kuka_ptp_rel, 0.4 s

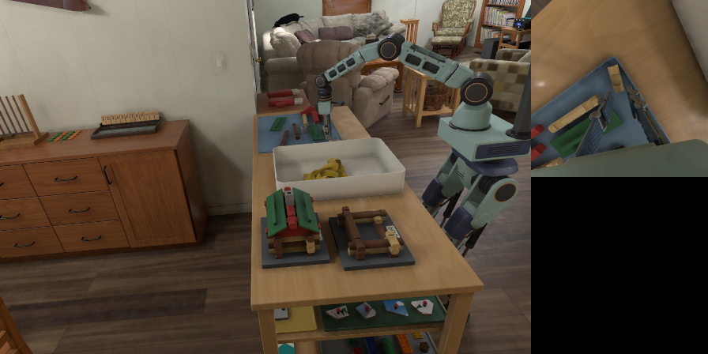R joints 32 60 -8 63 6 62 -20, 526 -372 60, -8 3 -100, 33 94 0, 30. Torso joints 389. Base. Camera 847 1285 764, 1 -87 -49, -100 3 -9

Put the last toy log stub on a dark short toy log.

PTP_REL {A1 0.26, A2 1.18, A3 0.16, A4 0.19, A5 0.10, A6 -0.87, A7 -0.23}
